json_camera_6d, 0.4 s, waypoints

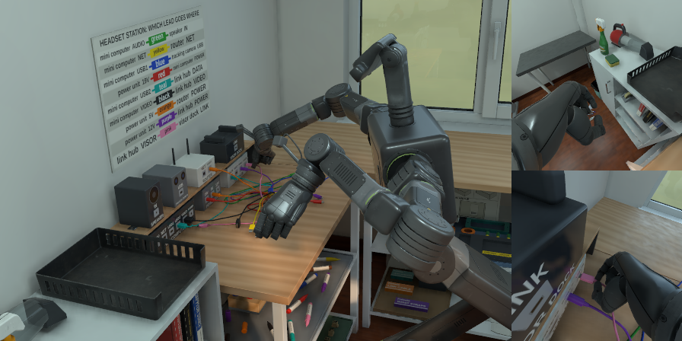R -6 -12 2347, -32 81 49, 37 -37 85, 0, tips 16 42 106, 19 56 109, 7 46 62, -10 43 56, -22 42 51. L 23 141 1335, -29 77 57, 56 -34 75, 7, tips 17 -31 107, 18 -62 108, 6 -43 74, -10 -40 66, -22 -39 60. Base. Camera 907, -6 -92 -38
{"right": {"position": [-0.006, -0.012, 2.347], "rotation": [-0.870, -0.457, 0.185, 0.374, -0.369, 0.851], "gripper": 0.000, "thumb": [0.016, 0.042, 0.106], "index": [0.019, 0.056, 0.109], "middle": [0.007, 0.046, 0.062], "ring": [-0.010, 0.043, 0.056], "little": [-0.022, 0.042, 0.051]}, "left": {"position": [0.023, 0.141, 1.335], "rotation": [-0.774, -0.537, 0.336, 0.565, -0.343, 0.751], "gripper": 0.007, "thumb": [0.017, -0.031, 0.107], "index": [0.018, -0.062, 0.108], "middle": [0.006, -0.043, 0.074], "ring": [-0.010, -0.040, 0.066], "little": [-0.022, -0.039, 0.060]}, "base": [0.000, 0.000, 0.000]}

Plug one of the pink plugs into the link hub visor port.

{"right": {"position": [-0.016, -0.015, 2.345], "rotation": [-0.869, -0.462, 0.175, 0.368, -0.368, 0.854], "gripper": 0.000, "thumb": [0.023, 0.069, 0.082], "index": [0.026, 0.028, 0.084], "middle": [0.007, 0.046, 0.063], "ring": [-0.010, 0.044, 0.056], "little": [-0.022, 0.042, 0.051]}, "left": {"position": [0.023, 0.141, 1.334], "rotation": [-0.774, -0.537, 0.336, 0.565, -0.345, 0.750], "gripper": 0.006, "thumb": [0.017, -0.031, 0.107], "index": [0.017, -0.063, 0.107], "middle": [0.006, -0.044, 0.074], "ring": [-0.010, -0.040, 0.067], "little": [-0.022, -0.039, 0.060]}, "base": [0.000, 0.000, 0.000]}
